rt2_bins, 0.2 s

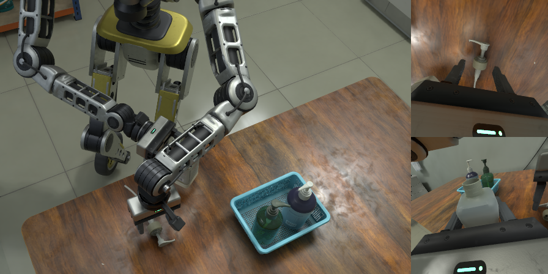R 376 279 101, 23 97 -10, 97 -23 0, 65. L 548 250 45, 0 0 -100, 67 -74 0, 63. Camera 1004 425 1042, -60 -10 -80, -27 96 8

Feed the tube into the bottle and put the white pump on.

0 128 128 128 128 128 128 129 129 127 113 128 128 130 109
